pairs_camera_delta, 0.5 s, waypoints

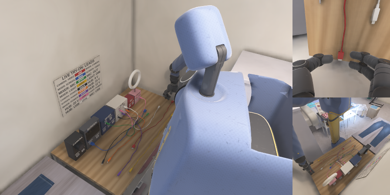R 236 18 1938, 1 73 69, -91 -28 31, 42, tips 0 -33 159, 15 32 160, -15 32 160. Base. Camera 1234, 4 -79 -61

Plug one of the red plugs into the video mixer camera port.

position x=-1 y=+5 z=+3 rotation rx=+0.4 ry=+0.3 rz=+0.2 thumb thumb_x=+0 thumb_y=+0 thumb_z=-1 index index_x=+0 index_y=+0 index_z=+0 middle middle_x=+0 middle_y=+0 middle_z=+0 | base forward=+0 left=+0 turn_left=+0.0
